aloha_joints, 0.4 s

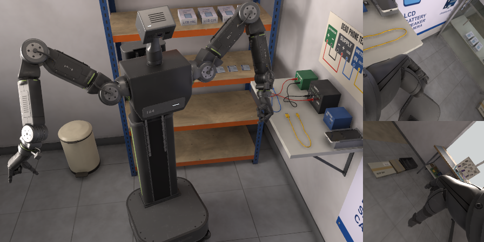R joints 24 137 -77 127 -128 42 -57, 169 -611 107, 0 0 -100, 0 -100 0, 60, tips 13 -11 103, 13 87 104, 5 37 62, -8 34 56, -18 32 50. L joints 14 136 -72 134 31 17 152, 273 393 113, 25 -78 -57, -53 -60 60, 0, tips 18 -37 68, 15 -40 105, 5 -37 63, -8 -33 56, -19 -32 50. Torso joints 713. Base. Camera 1234 -362 1026, -74 29 -60, 39 92 -4
[0.243, 2.377, -1.253, 2.340, 0.543, 0.290, 2.657, 0.00, 0.018, -0.037, 0.068, 0.015, -0.040, 0.105, 0.005, -0.037, 0.063, -0.008, -0.033, 0.056, -0.019, -0.032, 0.050, 0.427, 2.395, -1.347, 2.223, -2.231, 0.733, -0.998, 0.75, 0.013, -0.011, 0.103, 0.013, 0.087, 0.104, 0.005, 0.037, 0.062, -0.008, 0.034, 0.056, -0.018, 0.032, 0.050, 0.713, 0.000, 0.000, 0.000]

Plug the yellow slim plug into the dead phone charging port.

[0.243, 2.376, -1.251, 2.340, 0.544, 0.289, 2.657, 0.00, 0.018, -0.037, 0.068, 0.015, -0.040, 0.105, 0.005, -0.037, 0.063, -0.008, -0.034, 0.056, -0.019, -0.032, 0.051, 0.425, 2.394, -1.342, 2.225, -2.228, 0.736, -0.997, 0.75, 0.013, -0.010, 0.103, 0.014, 0.089, 0.104, 0.005, 0.037, 0.063, -0.008, 0.034, 0.055, -0.017, 0.032, 0.050, 0.713, 0.001, -0.001, 0.014]
